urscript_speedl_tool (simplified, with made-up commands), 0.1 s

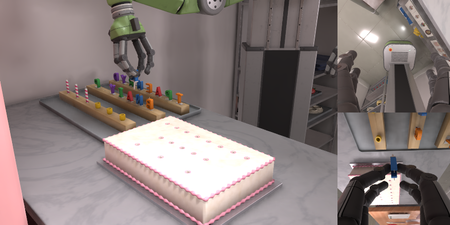R -89 242 937, 22 94 -25, 75 0 66, 5, tips 18 -10 146, 18 11 147, -18 19 147, -18 -19 147. L 504 241 909, 0 100 0, -100 0 5, 126, tips 18 74 147, 18 -74 147, -18 -74 147, -18 74 147. Base. Camera 414, 0 36 93, 100 1 0

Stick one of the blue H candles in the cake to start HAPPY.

right: speedl(in_tool([-0.211, -0.053, 0.087, 0.00, 0.00, 0.00]), a=5)
right: rq_move(255)
right: set_thumb([0.000, 0.000, 0.000])
right: set_index([0.000, 0.000, 0.000])
right: set_middle([0.000, 0.000, 0.000])
right: set_ring([0.000, 0.000, 0.000])
left: speedl(in_tool([0.000, 0.000, 0.000, 0.00, 0.00, 0.00]), a=5)
left: rq_move(0)
left: set_thumb([0.000, 0.000, 0.000])
left: set_index([0.000, 0.000, 0.000])
left: set_middle([0.000, 0.000, 0.000])
left: set_ring([0.000, 0.000, 0.000])
set_base([0.000, 0.000, 0.00])
